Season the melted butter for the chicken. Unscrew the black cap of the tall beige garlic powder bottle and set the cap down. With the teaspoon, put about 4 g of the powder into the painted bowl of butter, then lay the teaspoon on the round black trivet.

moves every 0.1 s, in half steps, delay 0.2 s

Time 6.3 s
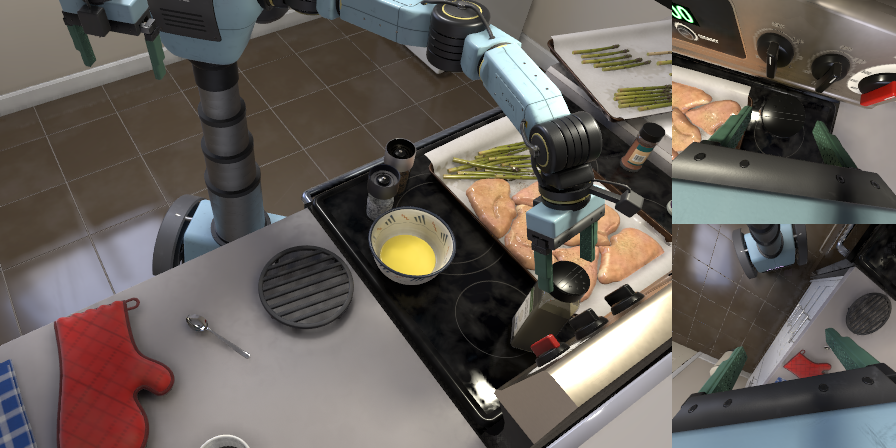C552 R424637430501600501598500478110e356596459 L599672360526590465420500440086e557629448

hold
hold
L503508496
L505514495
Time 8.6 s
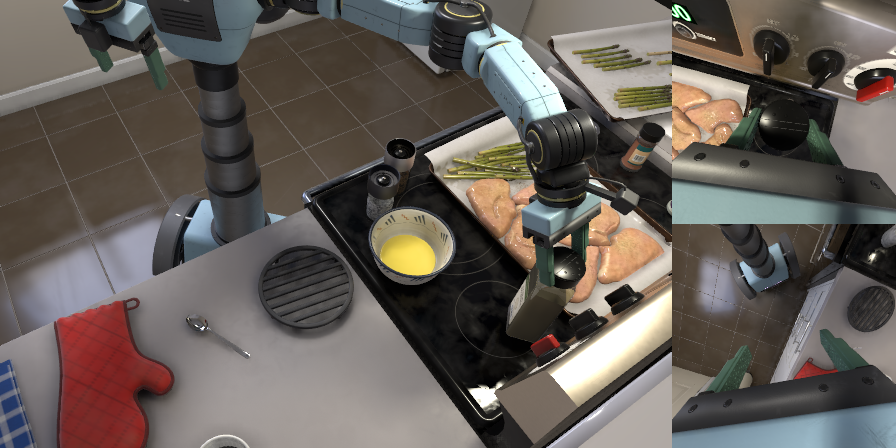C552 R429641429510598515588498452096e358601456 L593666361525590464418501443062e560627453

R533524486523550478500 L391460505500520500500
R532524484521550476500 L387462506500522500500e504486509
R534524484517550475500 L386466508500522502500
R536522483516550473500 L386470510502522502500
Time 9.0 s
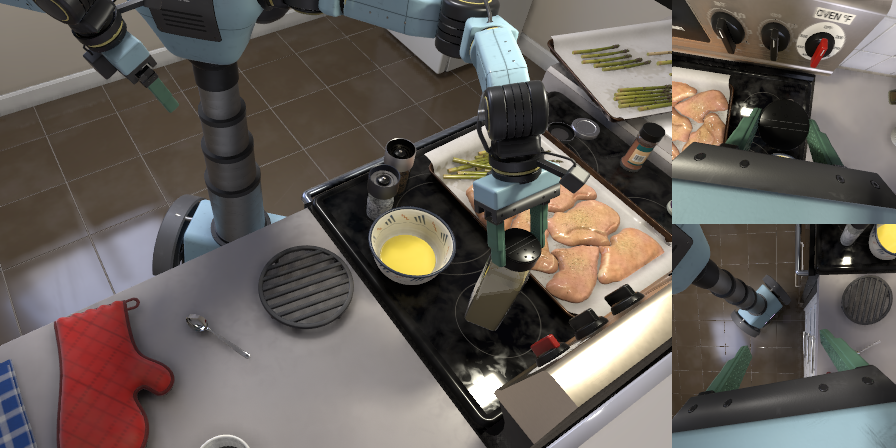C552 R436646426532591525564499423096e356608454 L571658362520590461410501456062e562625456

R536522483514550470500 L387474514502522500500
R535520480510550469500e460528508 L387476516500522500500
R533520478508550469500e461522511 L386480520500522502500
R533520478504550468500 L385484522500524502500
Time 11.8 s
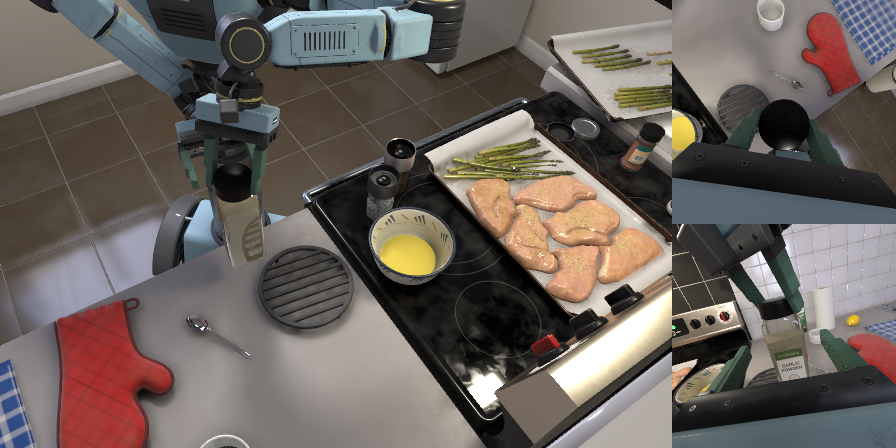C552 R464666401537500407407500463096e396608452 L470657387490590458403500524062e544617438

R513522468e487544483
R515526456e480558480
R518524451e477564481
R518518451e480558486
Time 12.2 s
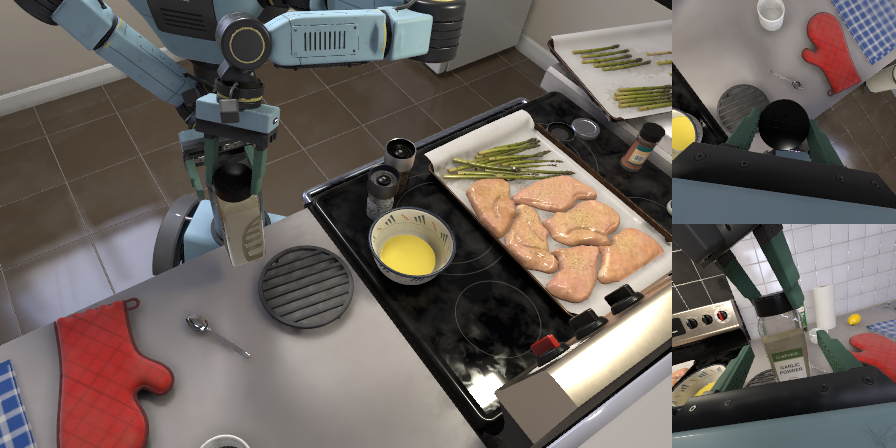C552 R467670395537500407407500463088e394616449 L470657387490590458403500524062e544617438

R518512453e490552490
R517506458e489542494
R513506468e489538496
R507502483
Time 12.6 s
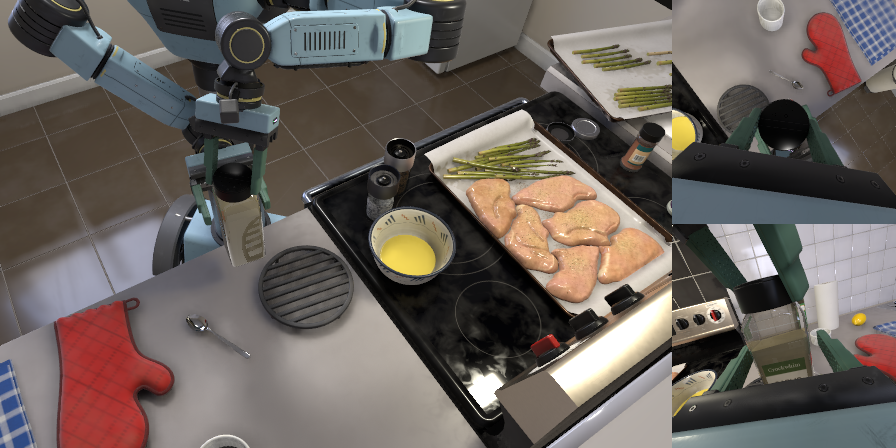C552 R471673383537500407407500463088e391628447 L470657387490590458403500524062e544617438

R503500495
hold
hold
R500500500500500500460
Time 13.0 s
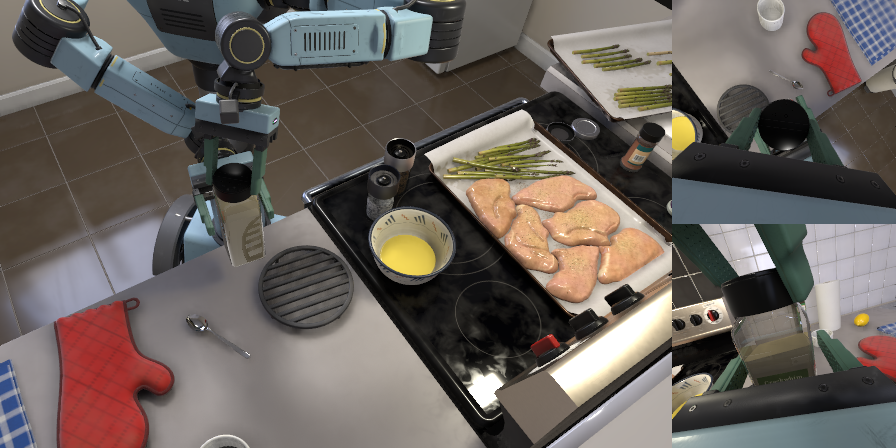C552 R472673382537500407407500463088e390631447 L470657387490590458403500524062e544617438

R500500500500500500460
R500498500500500500460
R500500502500500500460
R498500500500500500490
R496500499500500500490
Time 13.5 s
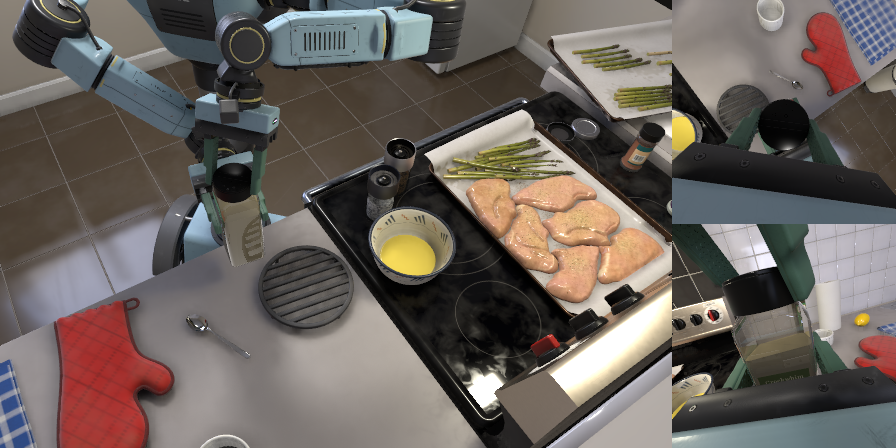C552 R472673382538500407407500462064e390631447 L469657387489590458403500525062e544617438

R496498499500502500490
hold
hold
hold
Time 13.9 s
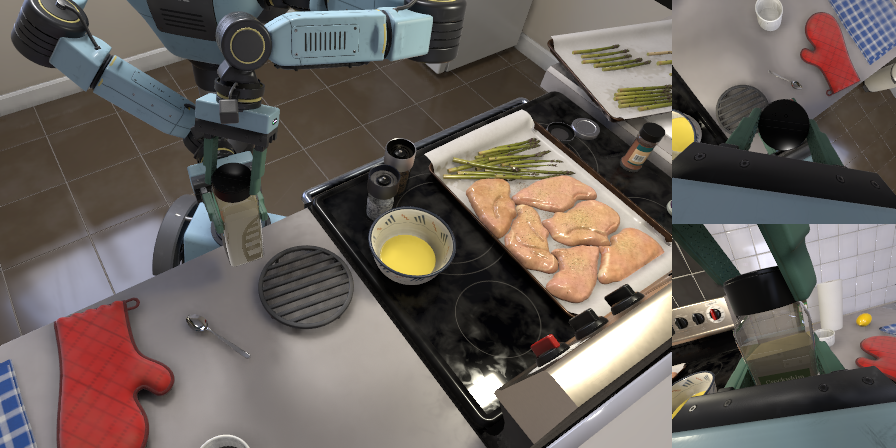C552 R472673382539500408408500461063e390630447 L469657387488590458403499525062e544617438

R498500498
hold
R498500500
hold
L502500500500498500510
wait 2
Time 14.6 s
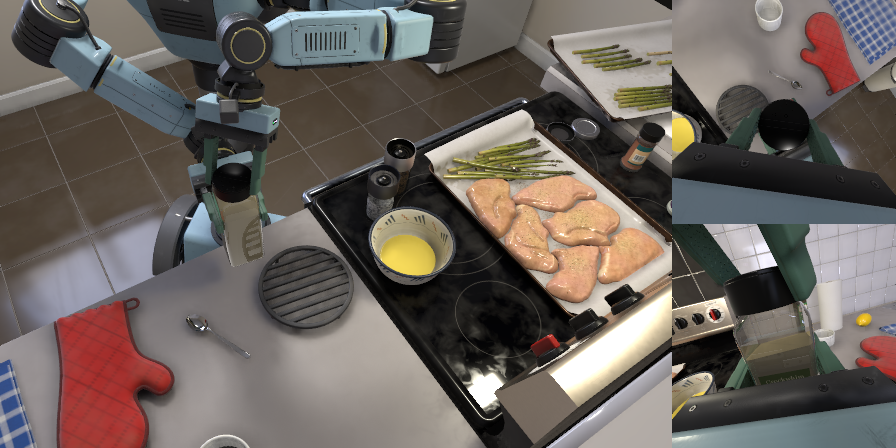C552 R472673382539500408408500461063e390631447 L469657387489590458403500525063e544617438

hold
L500502502502498498500
L500502500513498495500
L500502500528500491500
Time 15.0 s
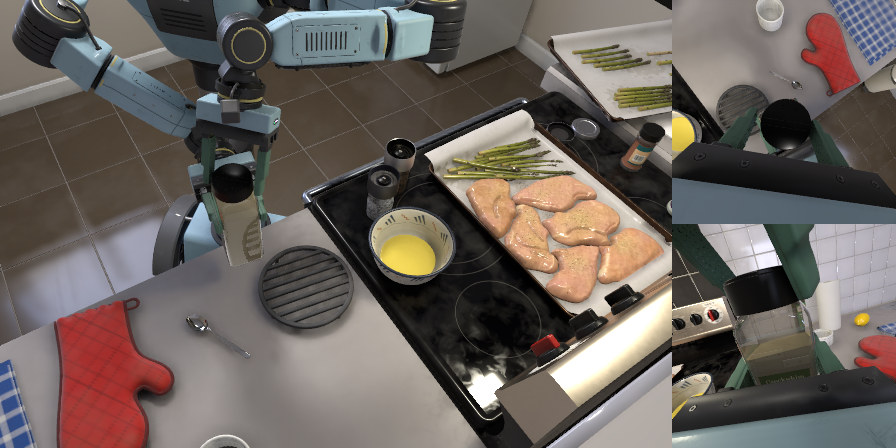C552 R472673382538500407407500462063e390631447 L470657387489590458403500524072e544617438

L500500502541500488500
L501500504549500488500
L501498504543500488500
L502498502532500492500e461488482
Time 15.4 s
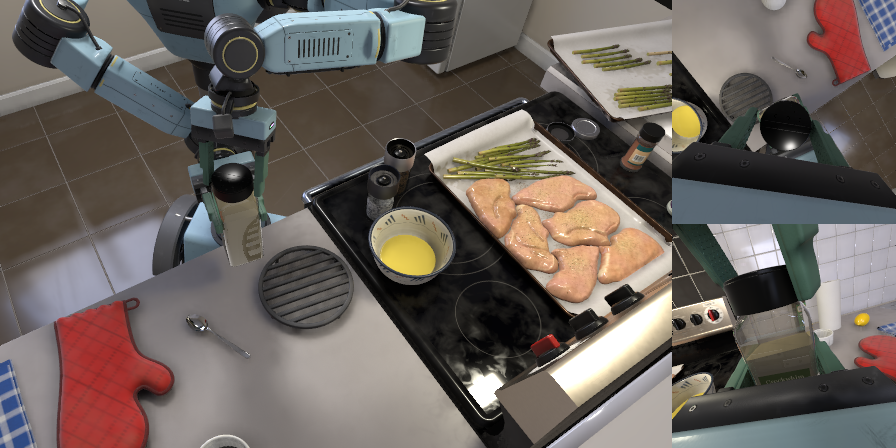C552 R472673382538500407407500462063e390631447 L470657387495598480403500524072e535615433

L500500502517500495500
hold
hold
hold
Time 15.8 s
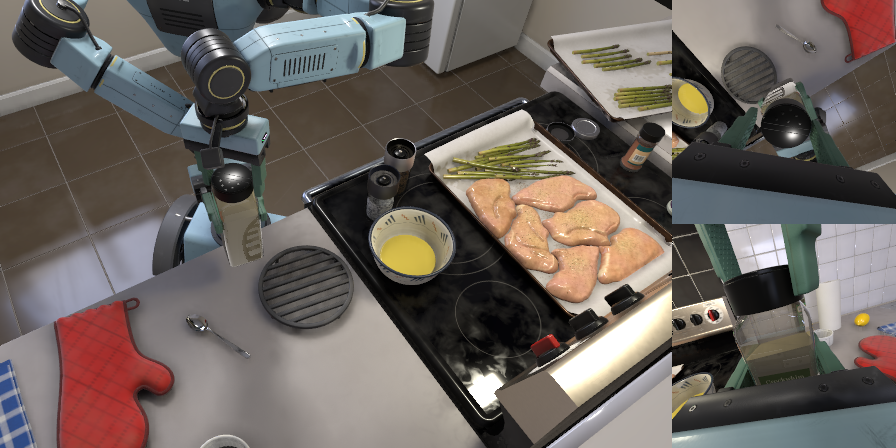C552 R472673382538500407407500462063e390631447 L469657388500600500403499525072e530613430

L502500500500498500460
L500498500500498500460
L500498500500500500460
L502500498498500500490
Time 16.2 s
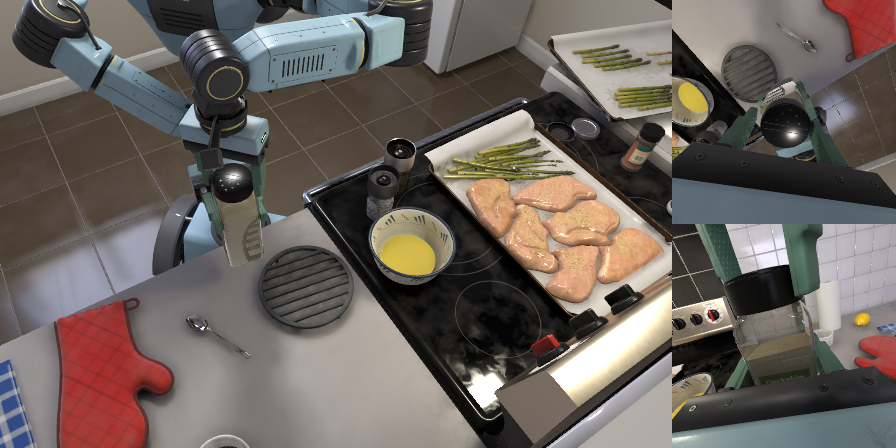C552 R472673382538501407407500462063e390631447 L469657388500600501403499524063e530613430

L502500498498500500490
L502500498498500500490
L502500498500488498500
L502500498500468498500
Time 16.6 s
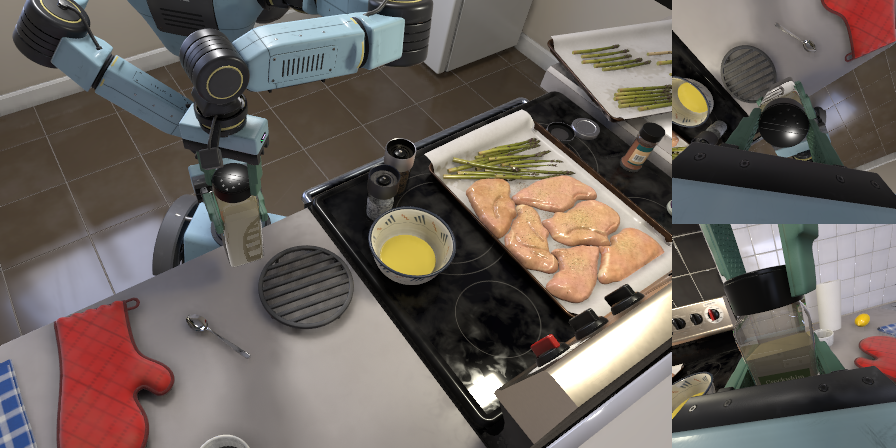C552 R472673382538500407407499462063e391631447 L469657388499600500403499524062e530613430

L500500498498440500500
L502498498498412500500
L502498498498396500500
L502500498498392500500e501486506
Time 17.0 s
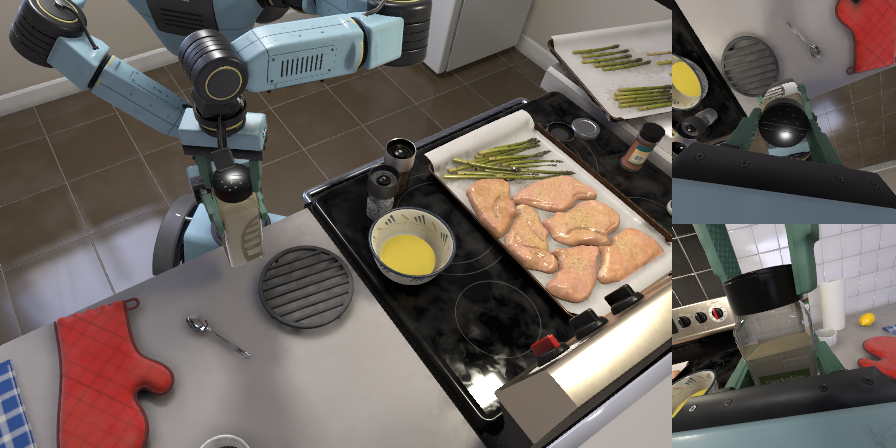C552 R472673382540500408408499460063e390630447 L469657388500600501402500479062e529613430

L502500498498396500500
L502498498496398499500
L502498498496398499500
L502500498496398499500
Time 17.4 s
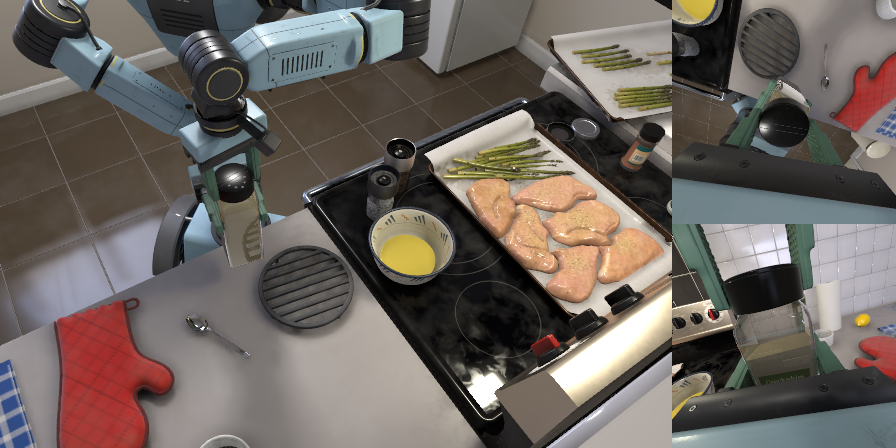C552 R472673382538500407407499462063e390631447 L470657388500600501437501422062e529611431

L501500496496398499500e501484506
L501500496496398499500
L501500496494398499500
L503500496494400499500
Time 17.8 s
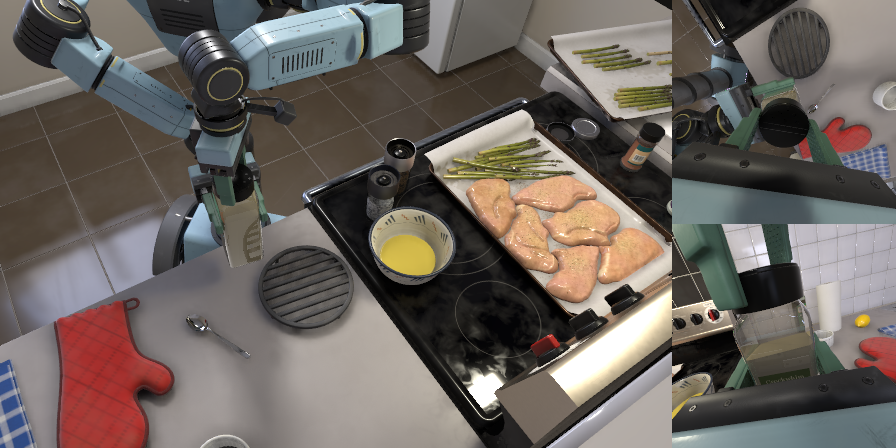C552 R472673382538500407407499462063e391631447 L469656388499600503516503401062e529608432

L503500496494400499500e501484506
L503500496495398497500
L503500496495398497500
L503500496495398497500
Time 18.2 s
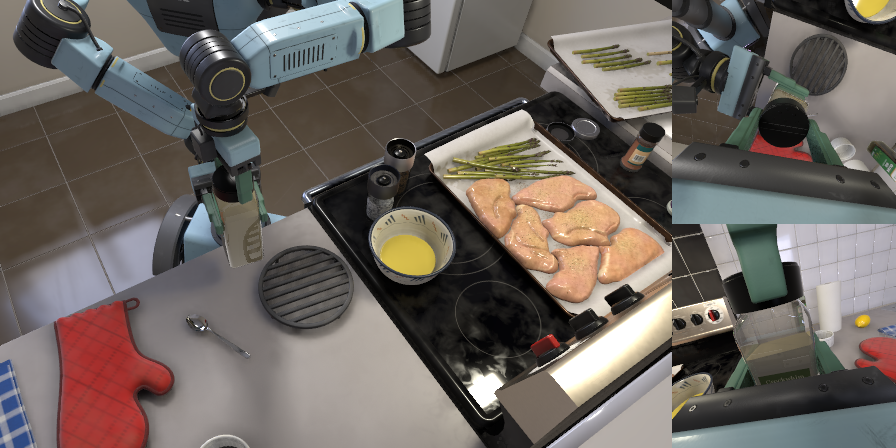C552 R472673382538499407407499462063e391631447 L469656388499600503573503431062e529606432

L505500495495398497500e498480508
L505500495495398495500
L505500497495398495500
L505502497495398495500
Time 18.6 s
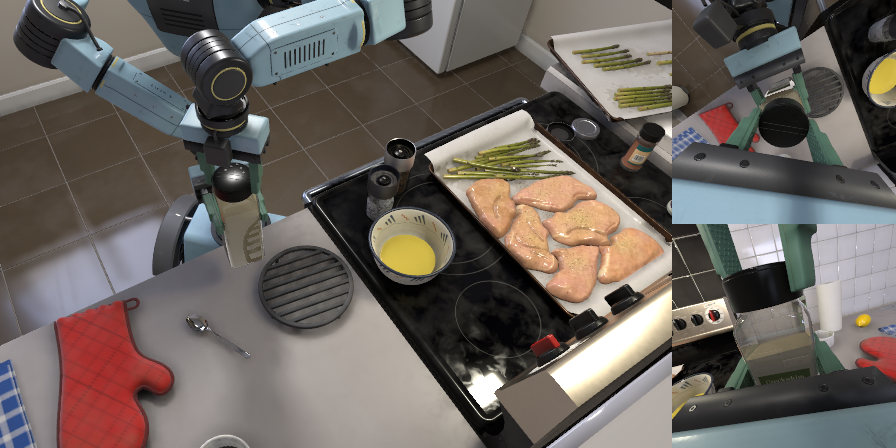C552 R472673382538500407407500462063e391631447 L469656388498600502600502508062e528603434

L505502495495398495500
L505500497497398495500e490478508
L505500497497398495500
L505500497497398495500
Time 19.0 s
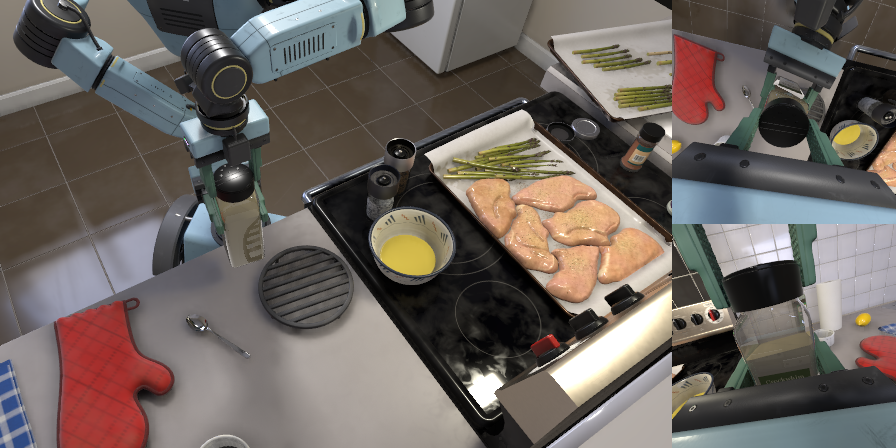C552 R472673382538500408408500462063e391631447 L469656388498600501567501574062e528600435

L507498497499398496500
L507496497499398496500
L505494497499410496500e490476508
L504496499498430498500
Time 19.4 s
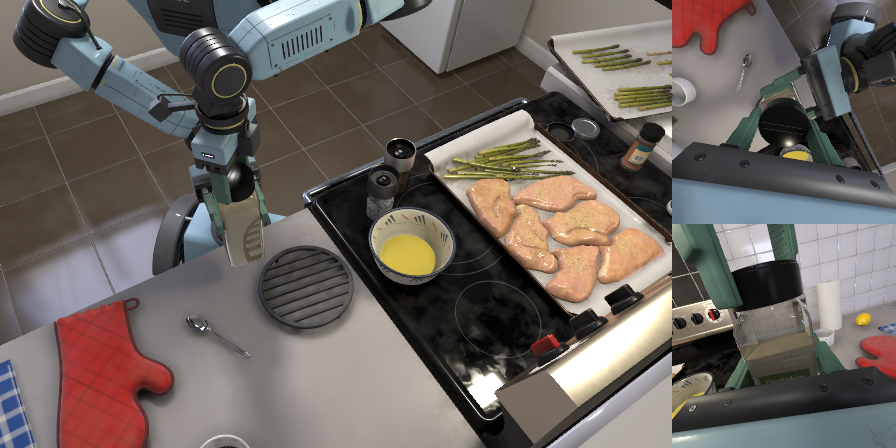C552 R472673382538501408408499462063e391630447 L469656388499600501508499600062e526597436

L504496499498454498500
hold
hold
hold
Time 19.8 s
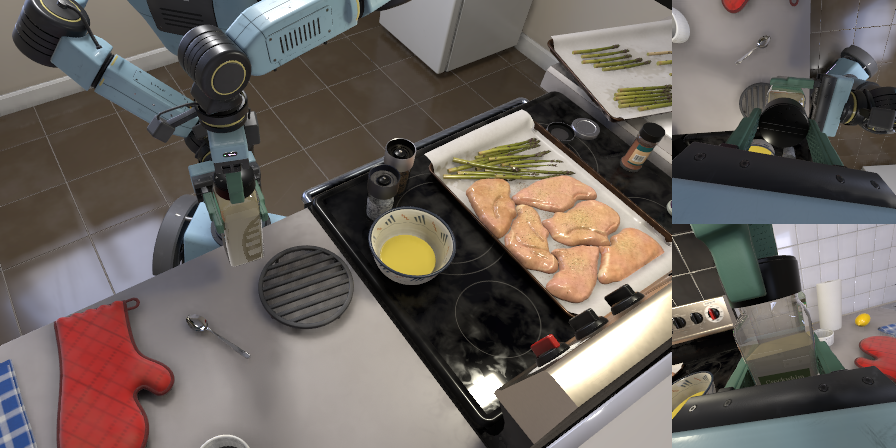C552 R472673382538501408408499462063e391630447 L469655388499600501473499596062e525594437

hold
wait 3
R497500504 L502496498
R498502520498494498500e476510497 L502480498
R500506543500484498500e460520494 L500460502
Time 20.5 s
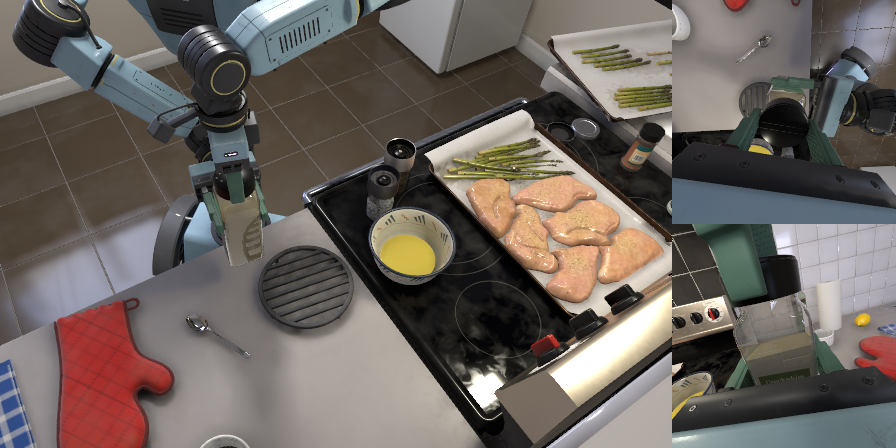C552 R472673382538501407407499462063e391630447 L469655388500600501472499596062e525594437

R503512576498474498500e438536492 L488446518496510499500
R508516604495466497490 L474446540494524499500
R509512608493464496490 L453464572500538498500
R511514608496462497490 L445482581502550500500
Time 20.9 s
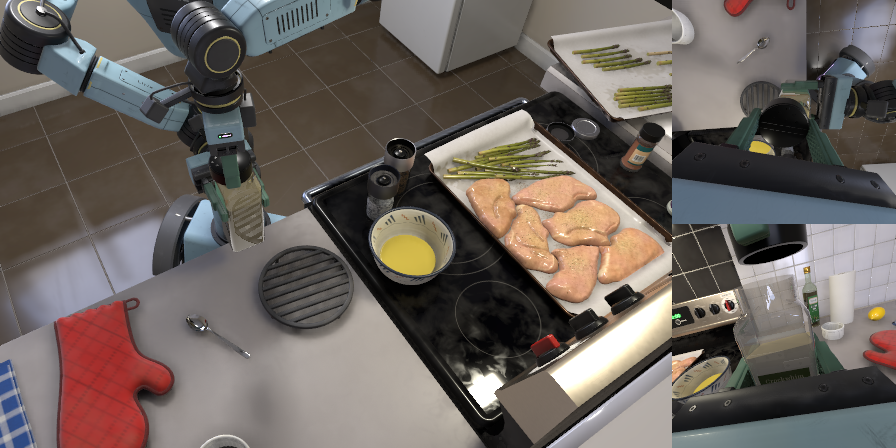C552 R473676398556502417417500444063e380634446 L465645395500600499484501599062e525590440

R510516604498462498500 L446520567502558500500
R507514597500464500500e475498501 L454558546502562500500
R505510575500472500500e486496499 L470590516502558500500
R504506550500482500500e492498500 L486602489502548500500e488540467
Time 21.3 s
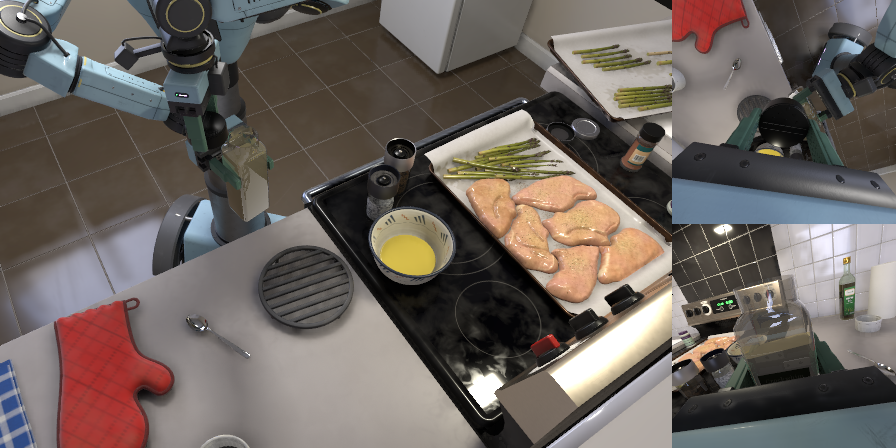C552 R474679418574500432432500426063e373635446 L455649407500600500521500598062e522590439

R505504526 L495606473500540500500
R502502509500496500500 L501604465500534502500
L506604462500528502500
L508602459500526500500
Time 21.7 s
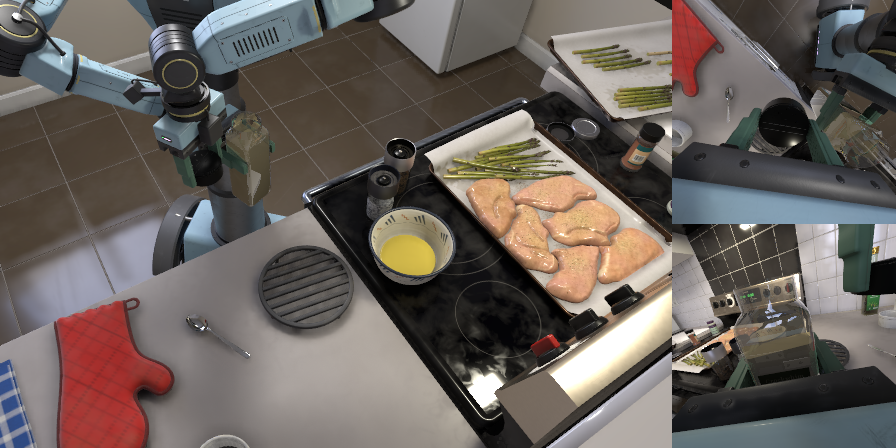C552 R475680425579500439439500421063e372635446 L453672402500600500551499586062e520600431

R500498500 L509600457498524500500
L509600455498522502500
L511600453500520502500
L511596453500520500500e477554481
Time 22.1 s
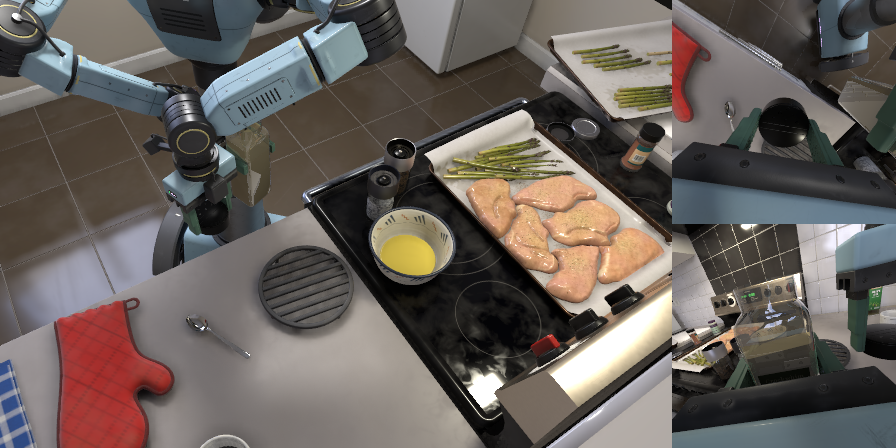C552 R475680425579500439439500421063e372635446 L456697392500600500567500574062e517613425

L511584457498516500500
L509570467498512500500
L506552481498508500500
L502538490
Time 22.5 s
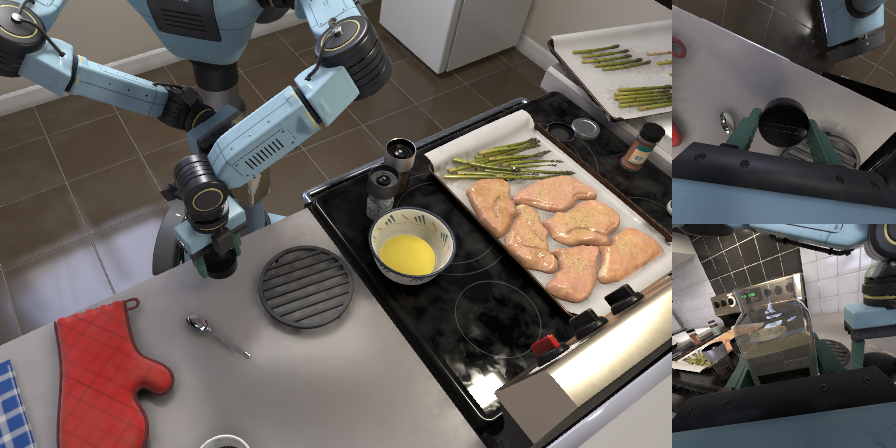C552 R475680424579500439439500421063e371635446 L458712384500600500574500567062e513624422

L501528496500502500500
L500522500
L500514500
hold
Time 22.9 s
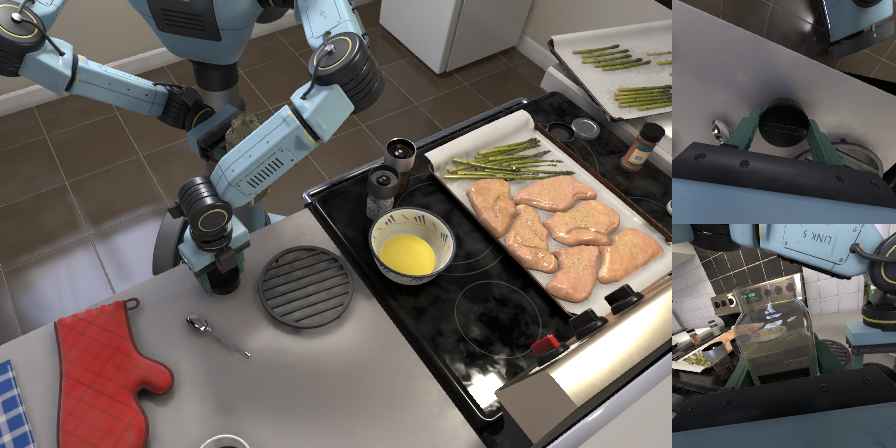C552 R475680424579500439439500421063e371635446 L458719383500600500576500565062e511629421

L500500500
hold
L500500500500500500516
hold
hold
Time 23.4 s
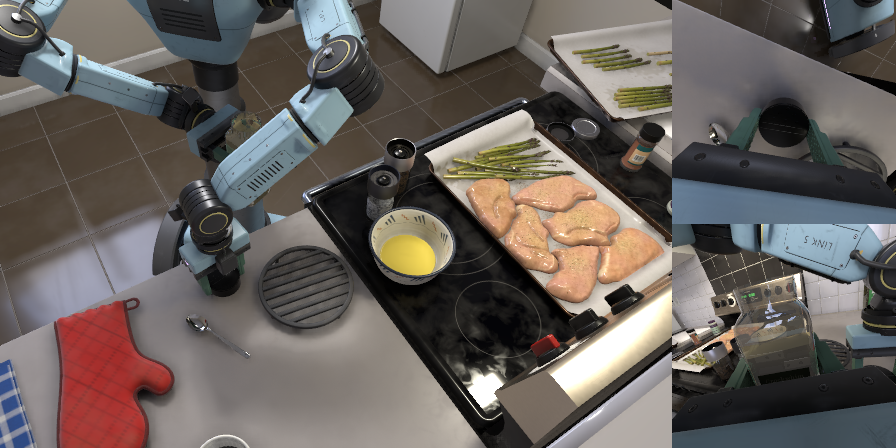C552 R475680424579500439439500421063e371635446 L458720383500600500576500565072e511629421

hold
L500496502
L500478500
L501460496500498500500
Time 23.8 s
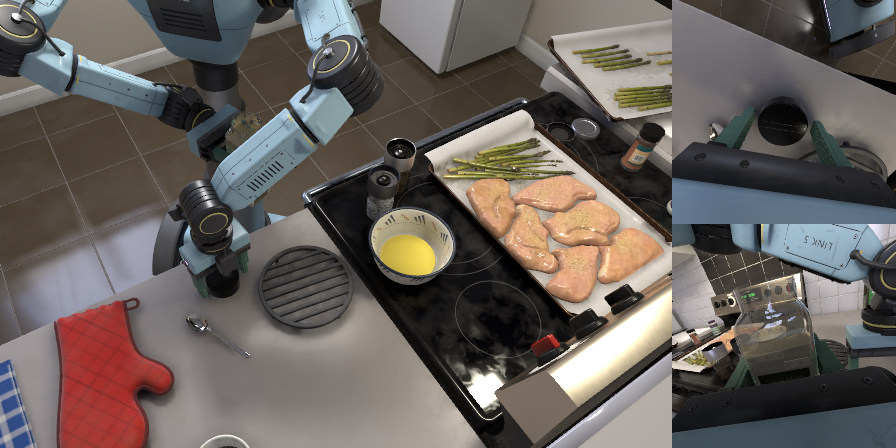C552 R475680424579500439439500421063e371635446 L458720383500600500576500565078e511629421

L506448479500492502500
L513450456499486504500
L521468425499480506500
L527492406498474508500
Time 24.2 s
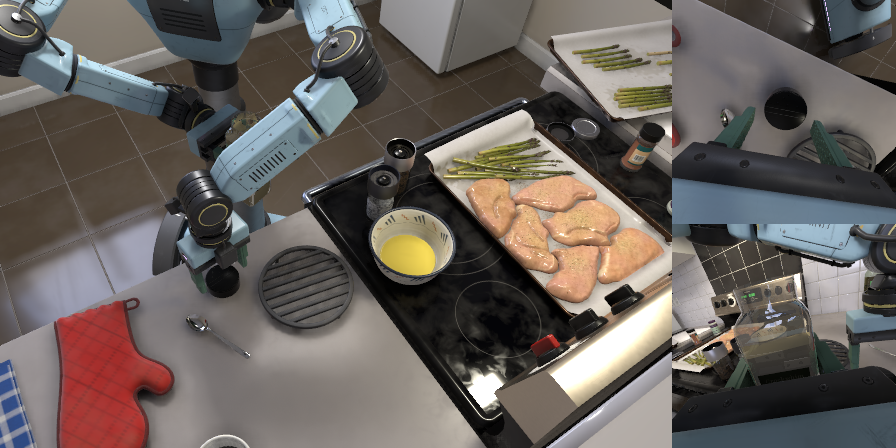C552 R475680425579500439439500421063e371635446 L460710378499600500572501569078e513625422

L528502402496472507500
L527502407496474507500
L521500427497480505500
L514500452497486504500
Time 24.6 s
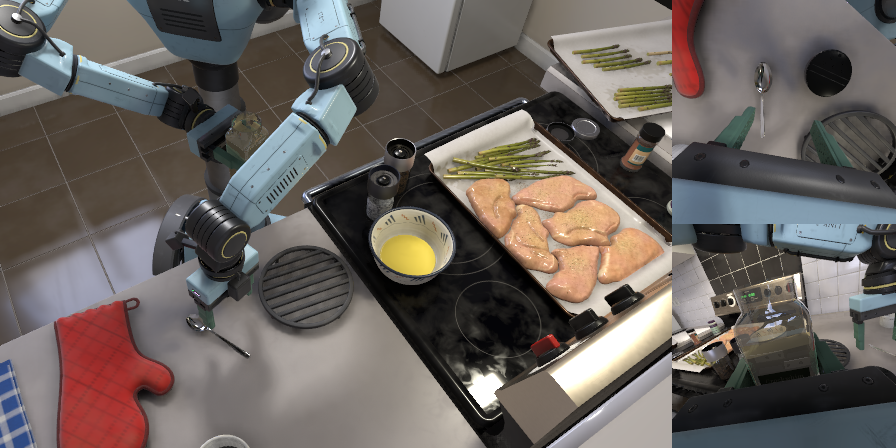C552 R475680424579500439439500421063e371635446 L467709356493600498555506583078e507632420

L505500475498492502500
hold
hold
hold
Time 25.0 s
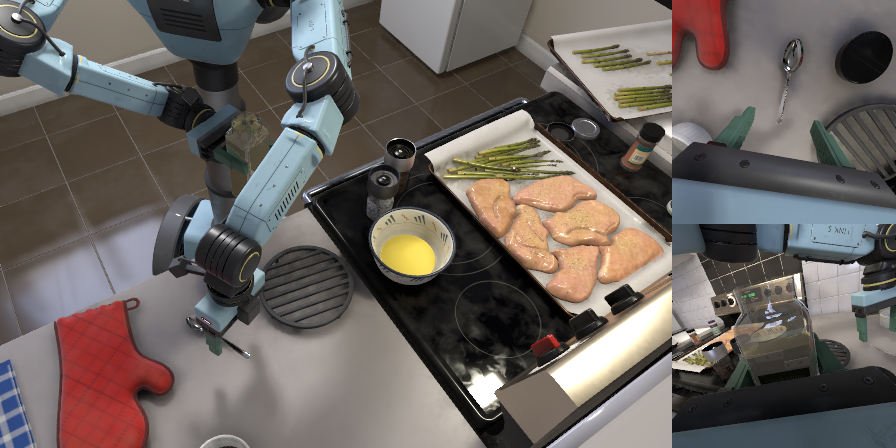C552 R475680424579500439439500421063e371635446 L468709352491600497551507586078e502636419

L502516492498498502460
L501532486498496502460
L499538485498496500460
L497536485498498500461
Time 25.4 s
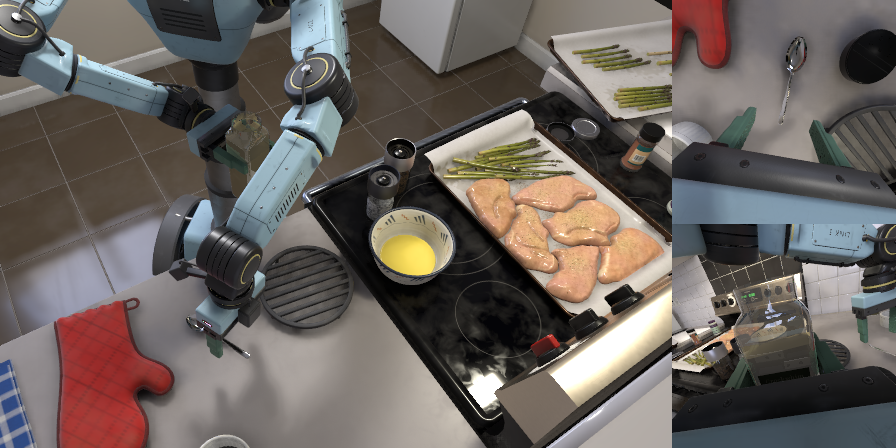C552 R475680424579500439439500421063e371635446 L468713350491599495549509586054e500638419

L500530492
L499526496
L500522498
L498520500
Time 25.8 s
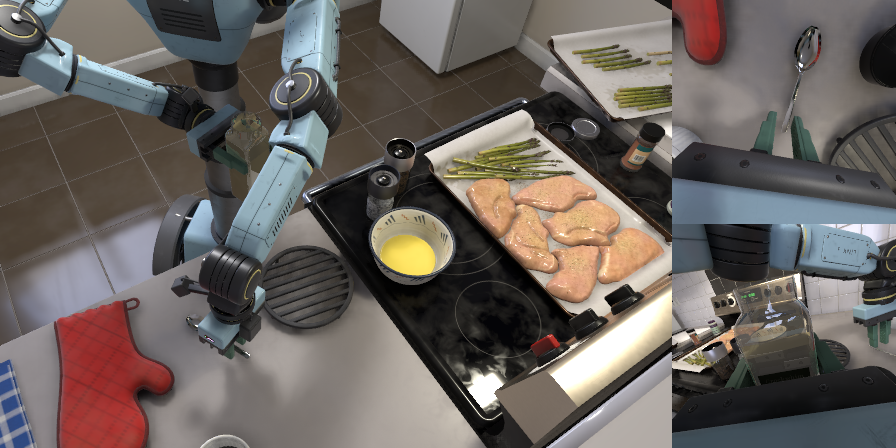C552 R475680424579500439439500421063e371635446 L468719348491599495549509587022e495645420

L500512500
hold
hold
L503504507500500500497
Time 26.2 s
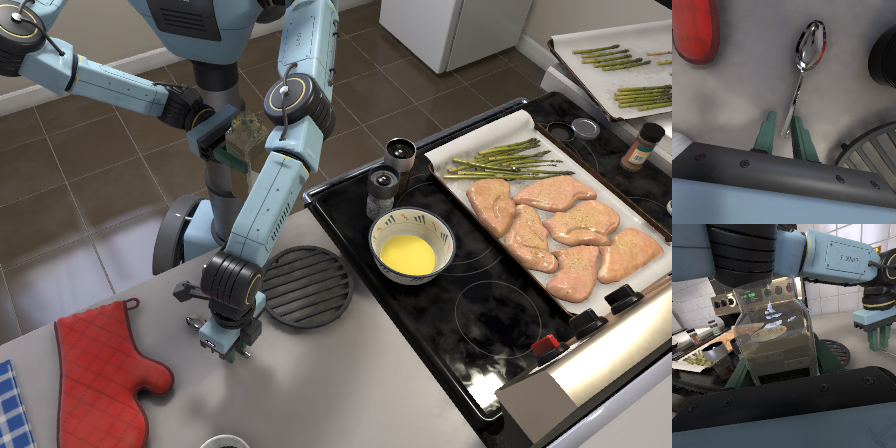C552 R475680425579500439439500421063e371635446 L468722348491599494549509587022e493647420

L506504511
L504502511500500502497
hold
L502504502502500500497
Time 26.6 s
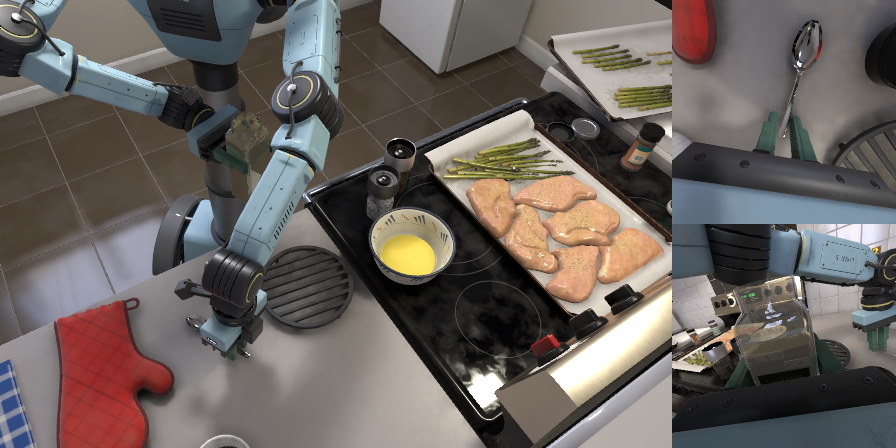C552 R475680425579500439439500421063e371635446 L468722349491599494549510587015e498644420

hold
L500502500500500500497
hold
L500502500500500500497
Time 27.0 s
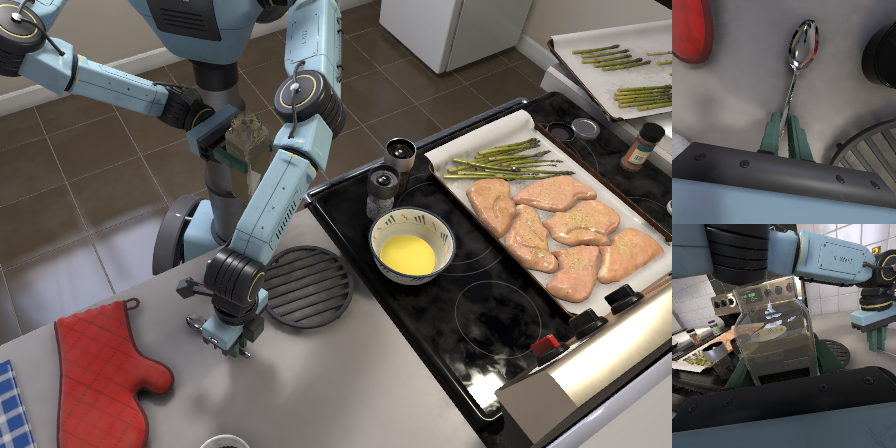C552 R475680425579500439439500421063e371635446 L469722350491599494549510587009e498645420

hold
hold
L500486500
L500472500
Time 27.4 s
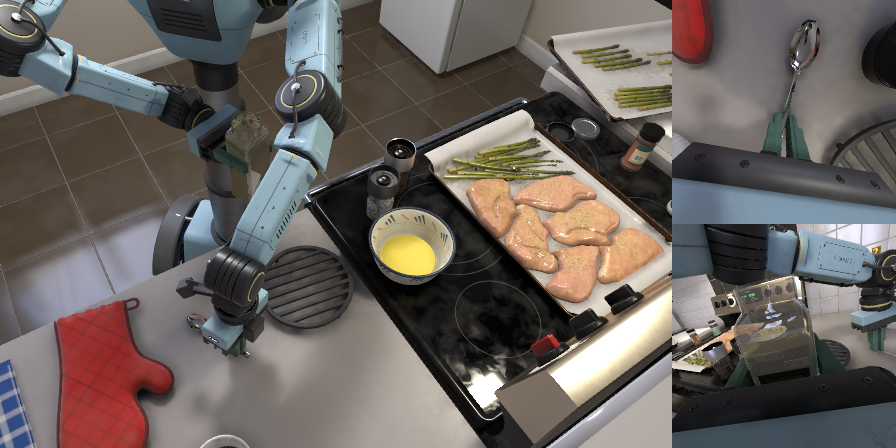C552 R475680425579500439439500421063e371635446 L469722350491599494549510587008e498645420

L502464500
L502468502
L500480500
hold
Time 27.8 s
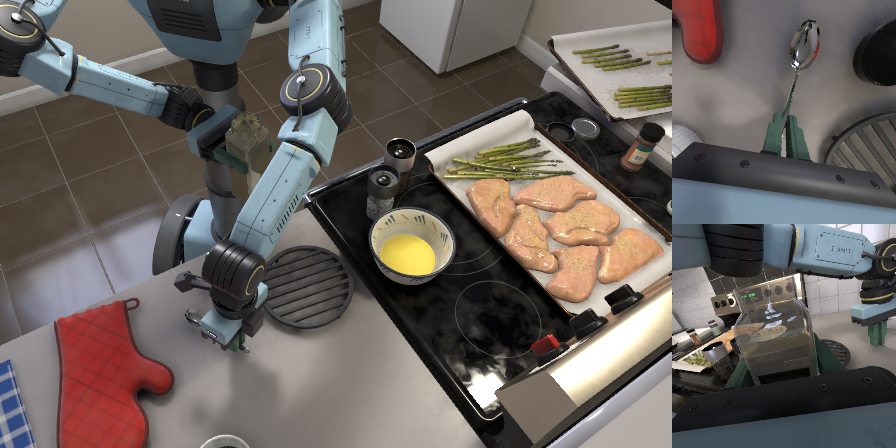C552 R475680425579500439439500421063e371635446 L469715350491599494549510587008e501640419

hold
hold
R516496503512496490500 L505484513500516500500
R529492506526494481500 L509468526500532498500
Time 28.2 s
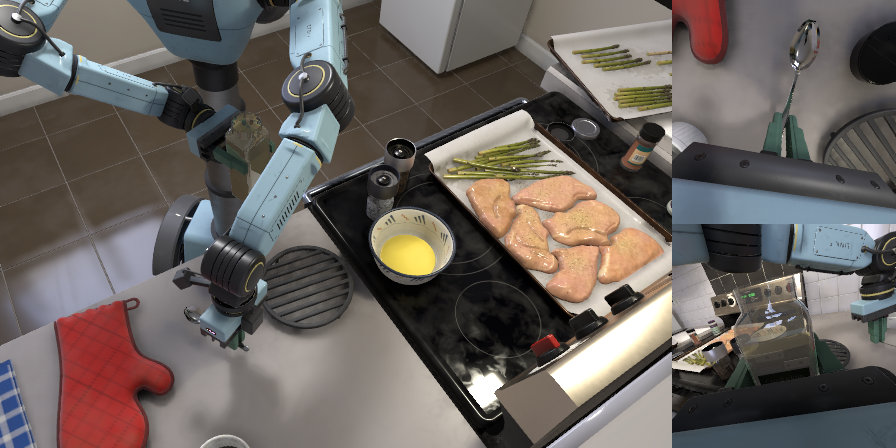C552 R475680424579500439439500421063e371635446 L469715350491599494549510587008e501640419

R539490510536490475500 L516456534498544498500
R543488511540488473500 L516452540498550498500
R543488509542488472500e508528502 L516448542498552500500e556452513
R545488509542490472500 L514448542500552500500
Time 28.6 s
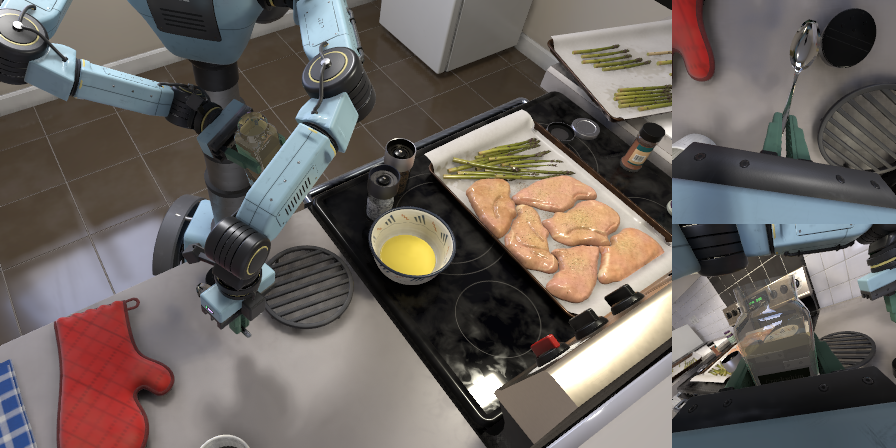C552 R484677426584501445448534421063e372641446 L471705358491599496576510564008e512631421

R545488511542488474500 L514450542500554500500
R545488511544488476500 L514450540498554500500
R543488509544488476500 L514450540498552500500
R543488511544488476500 L514448542498552500500
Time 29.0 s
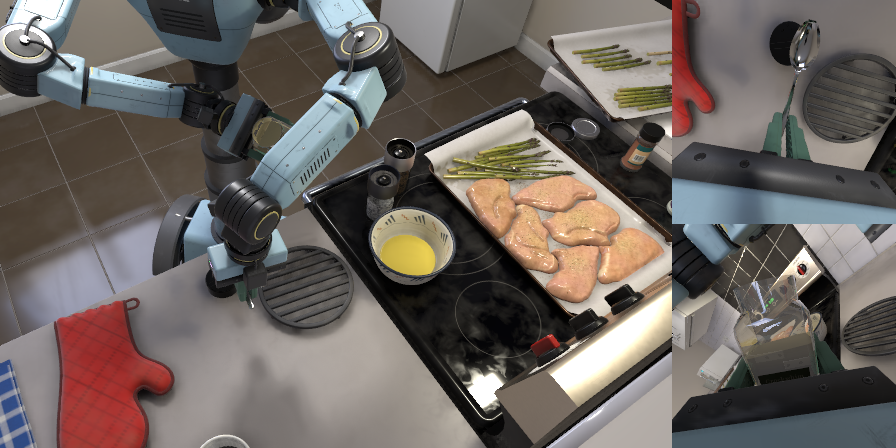C552 R492675428588501452462563432063e374648447 L474695365490599498593510534008e523623425

R543488511546490477500e519532506 L516450542498552500500
R541488508545490479500 L516450540500552500500
R534494505547492479500 L514450540500552500500
R524500501547496479500 L512450539500552500500
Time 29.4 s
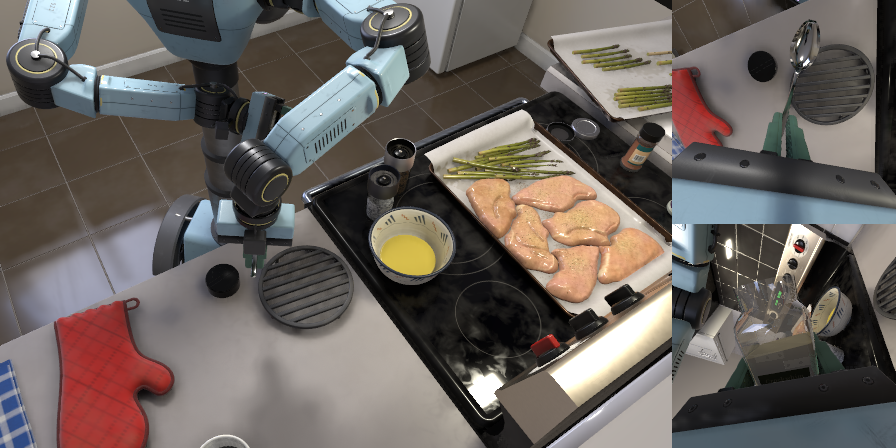C552 R503673430592500460482589458063e378656448 L478683375489599500599511491008e532619430

R516504499547498479500 L511456535500544500500
R513504498547500479500 L511468527500534500500
R509506496547500481500 L505482513500518500500
R509506496542500482500 L501494504500506500500
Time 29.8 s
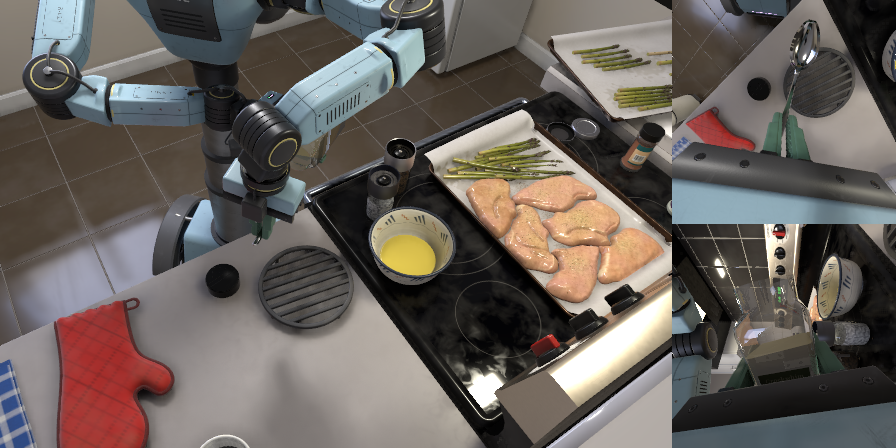C552 R506673430592500461495599488063e380666452 L480675381489599502592511463008e537616434

R505506495
R502502498502500498500
R502500500487500505500
R500500500482500507500
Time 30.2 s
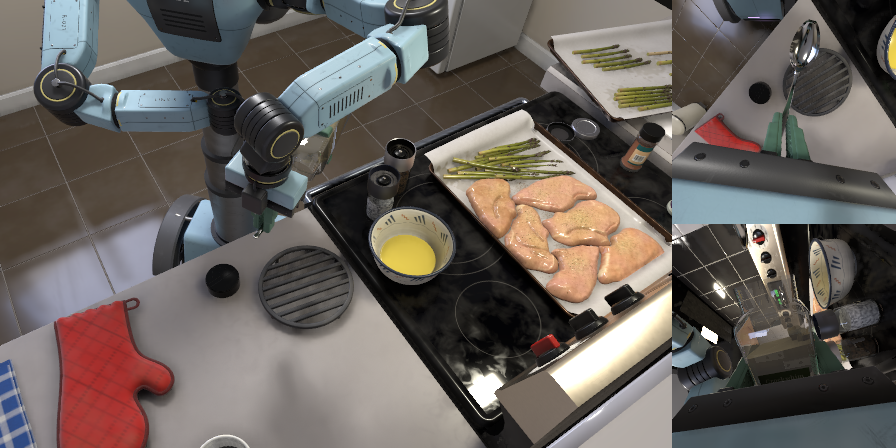C552 R507674429592500461502600505063e381671454 L480674382489599502591511461008e538616434

R500500500489500506500
hold
hold
hold
